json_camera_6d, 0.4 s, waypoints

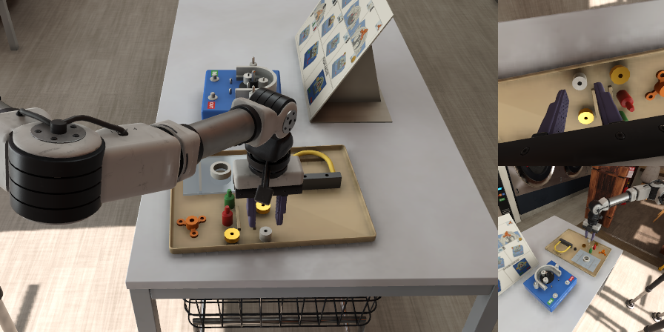R 29 91 985, -1 76 65, -99 7 -10, 37. Base. Camera 750, 0 -77 -64
{"arm": {"position": [0.029, 0.091, 0.985], "rotation": [0.124, 0.643, -0.756, -0.992, 0.069, -0.103], "gripper": 0.037}, "base": [0.000, 0.000, 0.000]}

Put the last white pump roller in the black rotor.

{"arm": {"position": [0.029, 0.109, 0.999], "rotation": [0.124, 0.644, -0.755, -0.992, 0.070, -0.103], "gripper": 0.037}, "base": [0.000, 0.000, 0.000]}
